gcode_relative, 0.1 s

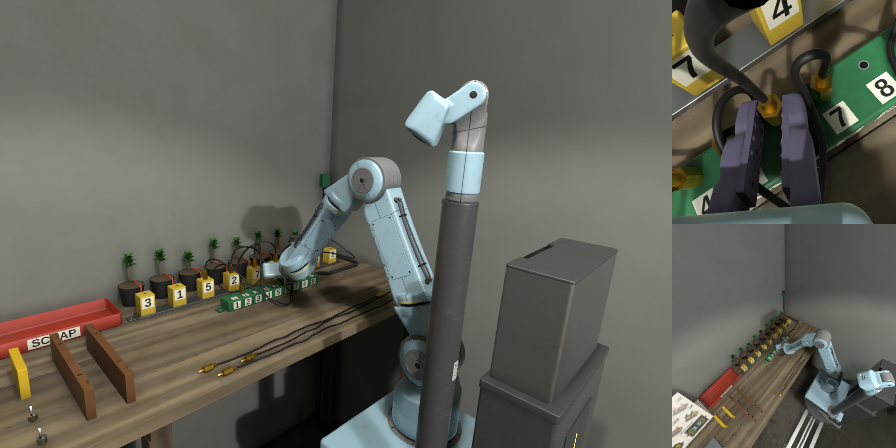R 607 -14 63, 79 -37 -49, -42 -91 0, 13. Base. Camera -342 725 510, 68 -69 -23, -70 -71 5

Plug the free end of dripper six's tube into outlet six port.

G91 G1 X-0.1 Y-0.4 Z-0.2 A0.0 B0.0 C0.0 S0.3
